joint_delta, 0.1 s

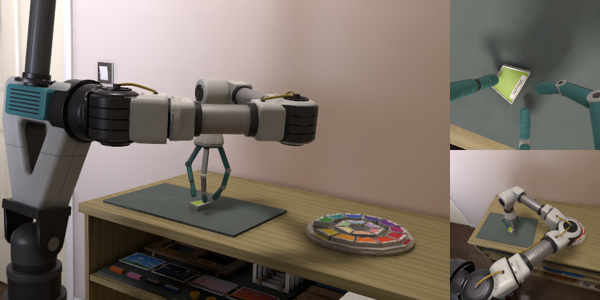R joints 96 47 -86 109 -90 94 -24, 480 -132 50, 0 0 -100, -6 -100 0, 48, tips 0 -47 200, 19 11 200, -20 11 200. Torso joints 256. Base. Camera -776 -1072 494, 80 56 -19, 58 -81 4

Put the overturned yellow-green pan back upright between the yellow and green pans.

R506484488495502493512499t500500500i500500500m500500500 T501 B500500500
